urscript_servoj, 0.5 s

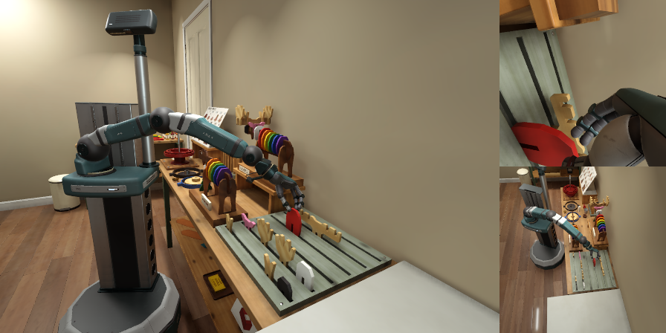R joints -76 63 52 15 -52, 269 790 892, 55 26 -79, -43 90 0, 24, tips 15 27 125, 24 66 126, 7 67 126. Torso joints 574. Base. Camera 1057 581 1254, -96 6 -26, 5 100 3
servoj([-1.3332, 1.0933, 0.9041, 0.2627, -0.9094])
rq_move(191)
set_thumb([0.015, 0.027, 0.125])
set_index([0.024, 0.066, 0.126])
set_middle([0.007, 0.067, 0.126])
set_torso([0.574])
set_base([0.000, 0.000, 0.0000])

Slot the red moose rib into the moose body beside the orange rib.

servoj([-1.3334, 1.1084, 0.9099, 0.2405, -0.9096])
rq_move(213)
set_thumb([0.015, 0.034, 0.125])
set_index([0.024, 0.060, 0.126])
set_middle([0.006, 0.061, 0.126])
set_base([0.000, 0.000, 0.0003])
